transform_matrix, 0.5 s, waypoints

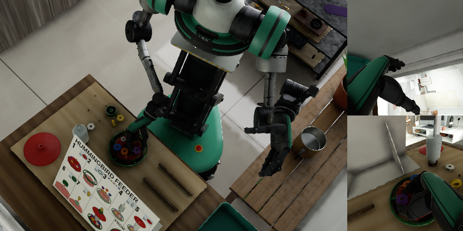R 470 -58 72, 62 41 -67, 56 -83 1, 17, tips 14 24 124, 15 68 126, 7 44 65, -9 41 58, -22 40 53. L 530 322 673, 83 -55 10, -55 -78 31, 96, tips 15 12 123, 21 -106 124, 4 -106 125, -13 -107 122, -28 -104 102. Base. Camera 1011 224 1628, -43 -13 -89, -47 88 10
right matrix: 0.548 0.558 0.623 0.470 0.379 -0.830 0.409 -0.058 0.745 0.012 -0.667 0.072; gripper: 0.017; thumb: 0.014 0.024 0.124; index: 0.015 0.068 0.126; middle: 0.007 0.044 0.065; ring: -0.009 0.041 0.058; little: -0.022 0.040 0.053
left matrix: 0.086 -0.551 0.830 0.530 0.311 -0.777 -0.547 0.322 0.946 0.306 0.104 0.673; gripper: 0.096; thumb: 0.015 0.012 0.123; index: 0.021 -0.106 0.124; middle: 0.004 -0.106 0.125; ring: -0.013 -0.107 0.122; little: -0.028 -0.104 0.102
base: 0.000 0.000 0.000

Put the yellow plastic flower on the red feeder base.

right matrix: 0.587 0.573 0.573 0.426 0.419 -0.820 0.391 -0.110 0.693 0.011 -0.721 0.095; gripper: 0.025; thumb: 0.015 0.019 0.124; index: 0.016 0.075 0.126; middle: 0.007 0.044 0.072; ring: -0.009 0.040 0.064; little: -0.021 0.038 0.056
left matrix: 0.087 -0.551 0.830 0.530 0.311 -0.777 -0.547 0.322 0.946 0.306 0.104 0.673
